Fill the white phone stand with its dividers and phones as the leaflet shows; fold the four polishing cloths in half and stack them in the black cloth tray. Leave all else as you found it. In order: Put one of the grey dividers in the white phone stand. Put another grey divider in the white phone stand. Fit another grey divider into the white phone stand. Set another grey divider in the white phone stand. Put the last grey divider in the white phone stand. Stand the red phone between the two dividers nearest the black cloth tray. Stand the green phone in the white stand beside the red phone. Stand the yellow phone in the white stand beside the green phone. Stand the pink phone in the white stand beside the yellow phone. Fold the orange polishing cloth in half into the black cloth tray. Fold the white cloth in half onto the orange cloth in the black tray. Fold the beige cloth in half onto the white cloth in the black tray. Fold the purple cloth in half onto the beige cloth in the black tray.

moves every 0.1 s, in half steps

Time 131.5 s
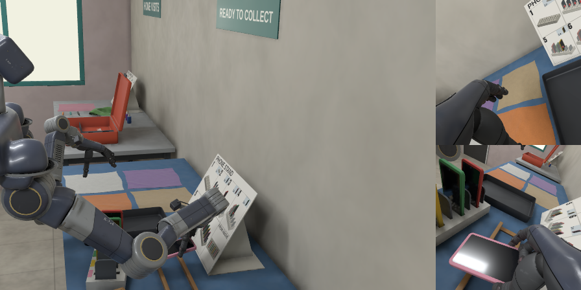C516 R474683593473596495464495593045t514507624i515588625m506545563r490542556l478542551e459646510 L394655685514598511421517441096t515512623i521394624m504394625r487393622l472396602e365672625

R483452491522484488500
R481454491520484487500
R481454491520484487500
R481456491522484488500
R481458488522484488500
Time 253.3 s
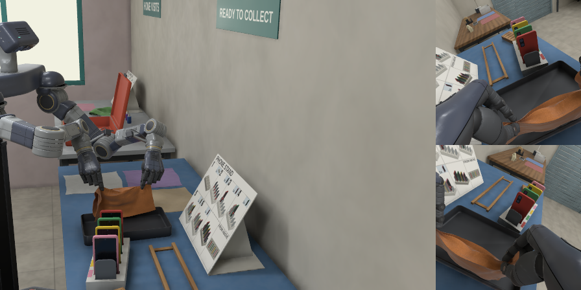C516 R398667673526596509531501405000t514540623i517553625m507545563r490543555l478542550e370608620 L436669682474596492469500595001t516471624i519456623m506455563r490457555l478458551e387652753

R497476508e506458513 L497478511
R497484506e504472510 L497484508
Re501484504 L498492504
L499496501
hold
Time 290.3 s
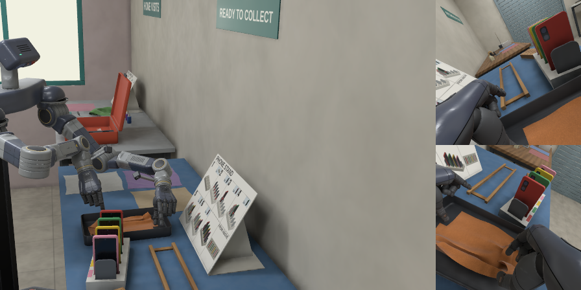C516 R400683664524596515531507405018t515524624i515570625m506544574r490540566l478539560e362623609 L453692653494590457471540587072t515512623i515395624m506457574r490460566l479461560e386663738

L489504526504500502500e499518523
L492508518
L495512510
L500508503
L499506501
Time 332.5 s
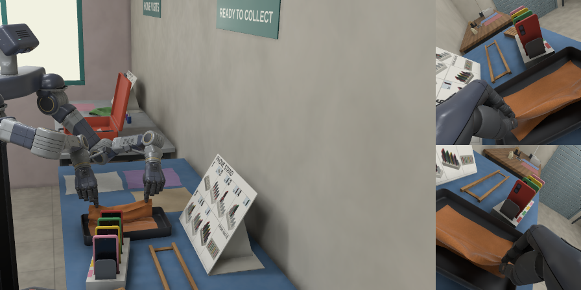C516 R394682666517598501531495405000t516538625i517551626m506545563r490543556l478542551e370611619 L439681681485598490469505595000t516462625i517449626m506455563r490457556l478458551e383659754

R492500521510500502500 L490500522507500502500
R494502514e503500503 L492500515507500502500
R495500507503500500500
hold
R499500501
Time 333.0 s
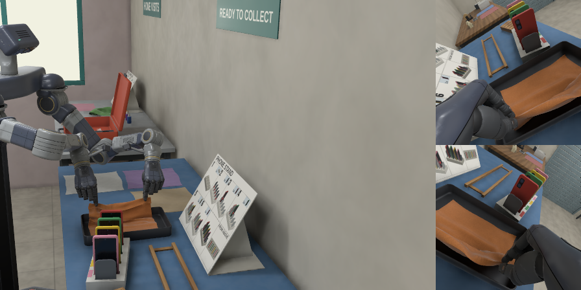C516 R393682669516598506531500405000t516538625i517552626m506545563r490543556l478542551e370612620 L438681684484599495469500595000t516462625i517449626m506455563r490457556l478458551e383659755

hold
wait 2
R500500494497500500500 L500500494497500500500
R502500487496500498500 L502502487496500498500
R504502480494500497500 L504502480494500497500
R507502475493500498500 L505502476492500497500
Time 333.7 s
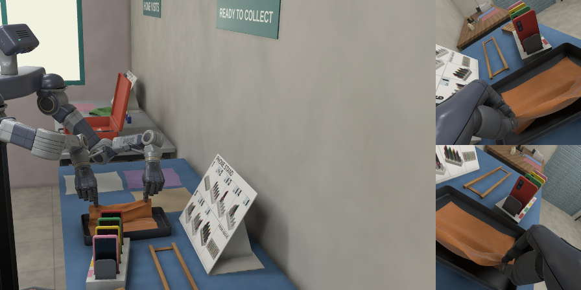C516 R393682667517598503531498405000t516538625i517552626m506545563r490543556l478542551e370612619 L439682682484598492469502595000t516462625i517449626m506455563r490457556l478458551e383659754

R507504472492500497500 L507502475492500497500
R507506472492500497500 L505504473492500497500
R507506475492500497500e499490499 L507508472492500497500
R507508475492502497500 L507510475492500497500
R507512475490502498500 L507510475490500498500
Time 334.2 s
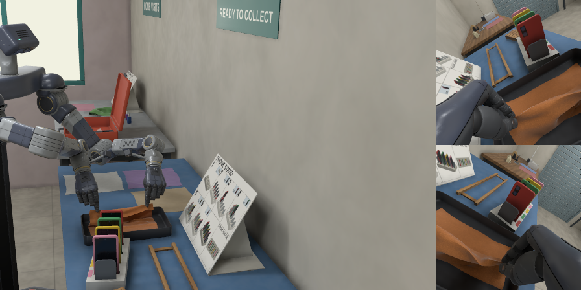C516 R396684659520598496531489405000t516538625i517551626m506545563r490543556l478542551e369610617 L441684674487598485469511595000t516462625i517449626m506455563r490457556l478458551e383658751

R507514475490500498500 L505512476489500497500
R505514476490500495500 L505514476490500495500
R504516478490500495500 L505518479492500497500
R505518479492500497500 L505518479492500497500
R507520480493500498500 L505520479492500497500
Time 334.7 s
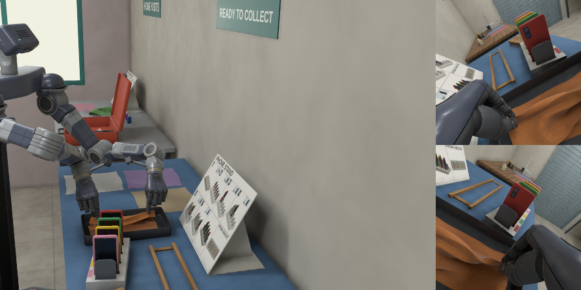C516 R398689652523597487530480407000t516538625i517551626m506545563r490543556l478542551e368612617 L443688667490597476470520593000t516462625i517449626m506455563r490457556l478458551e382658748

R504522483493500498500 L504522483493500498500
R502524485493500498500e504508507 L503524486494498497500
R503524486494500497500e504508507 L503524486494498497500
R503522489496500498500e503510506 L502522487494500497500
R500518492 L502518493
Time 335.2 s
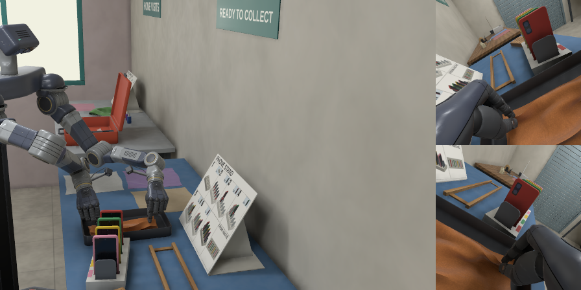C516 R400695647524595482530475408000t516538625i517551626m506545563r490543556l478542551e369614618 L445695662492595471470525592000t516462625i517449626m506455563r490457556l478458551e381659745

R499514496 L499514496
R499508499 L499506499
hold
hold
hold
R500494500499500499500 L499494499497500500500
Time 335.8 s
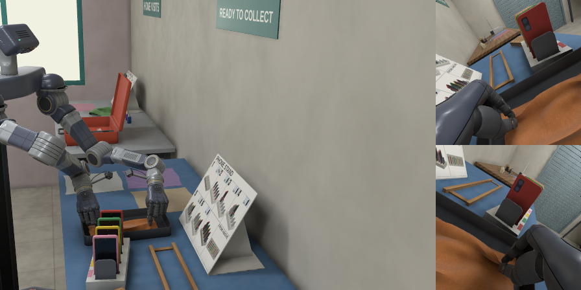C516 R400697647524595481530475408000t516538625i517551626m506545563r490543556l478542551e369615618 L445697662492595470470526592000t516462625i517449626m506455563r490457556l478458551e381659745

R499490499496500498500 L499490499
R499488499494500497500 L500488497494500500500
R500488497492500497500 L500488497492500497500
R500492494492500497500 L500492494492500497500
R502496493492500497500 L500498494492500497500
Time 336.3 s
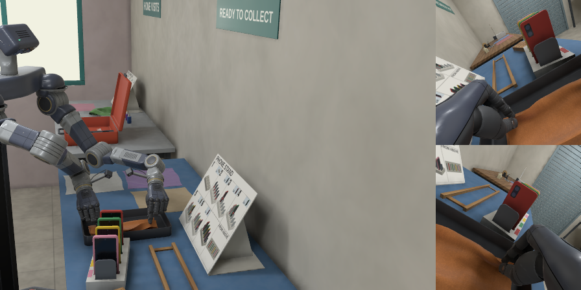C516 R400695645526594476530469410000t516538625i517551626m506545563r490543556l478542551e370615619 L446694660493594465470531590000t516462625i517449626m506455563r490457556l478458551e380660745

hold
hold
R499500501499500499500
L499498501
Lt504464481i507534480
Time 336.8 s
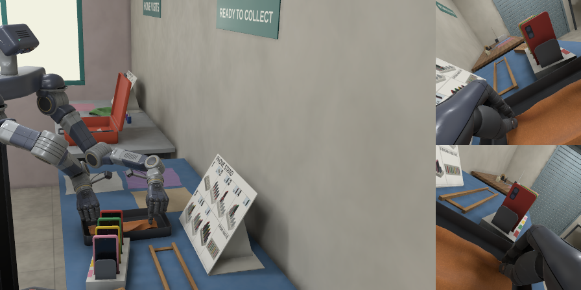C516 R401695645527593474529466411000t516538625i517551626m506545563r490543556l478542551e370615620 L446694660494593463471534589000t516462625i517449626m506455563r490457556l478458551e380660745

Rt502525489i504477488m500499503r500499502l500499501 Lt503475488i505523488m500500502r500501502l500501501
Rt500502497i500504499m500498507r500498506l501498505 Lt500498497i500499498m500501507r500502506l501501503
Rt499485500i498521501m500499507r500497507l501497506 Lt500515500i499481500m500501507r500503507l501502507
Rt499482500i498521499m500500506r500499507l501498506 Lt499518500i498480500r500501507l500501505
Rt499483501m500500505 Lt499517500i498480500m500500502l500501503
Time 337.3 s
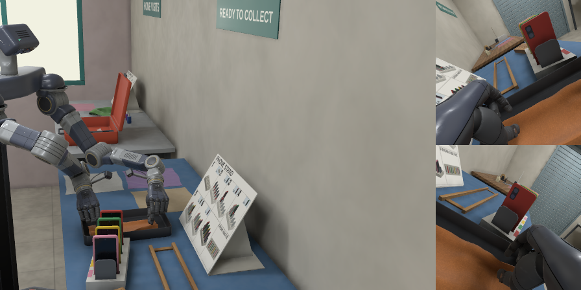C516 R401695645527593474529466411017t515525624i515570625m507544571r490540564l479539557e370615620 L446694660494593463471534589017t515475624i515431625m506456570r490460564l478461557e380660745

Rt500493500i500505499r500500502 Lt499507500i499492500m500500502r500499503l500500502
Rr500500502l500500502 Lt500501500i500498500m500500502
Rm500500501 Li500501500m500500502l500500502
R497498500t500501500 L497498500m500500502
R497496503 L497494503i500501500m500500502
R497492503 L496492504
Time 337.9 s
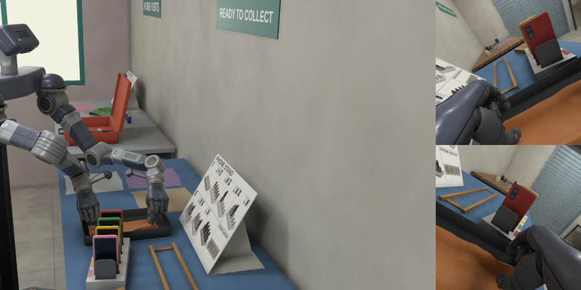C516 R400694645527593474529466411021t515521624i516573625m507543574r490540566l478539560e370615620 L446694660494593463471534589022t515479624i515427625m506457573r490459566l478461559e380660745

R497490506 L497490506
R495486507 L495486507
R495480510e504488504 L495482510
R495472513e505482506 L495474513
R495466515e504482504 L495466515
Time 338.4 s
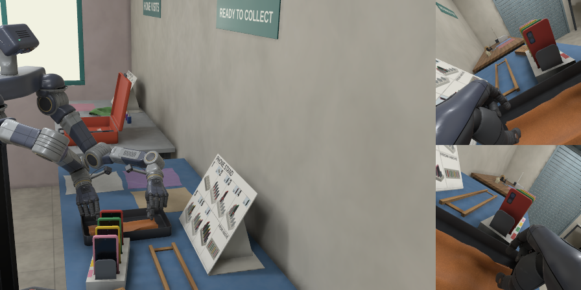C516 R400690647527593474529466411021t515522624i516573625m507543574r490540566l478539560e371612621 L445689662494593463471534589022t515479624i515427625m506457574r490459566l478461559e379661746

R493462520e504484504 L492460518
R492462521e505486509 L491460519
R490466522e507486510 L492464524
R492470521 L493470522
R493480520 L492480518
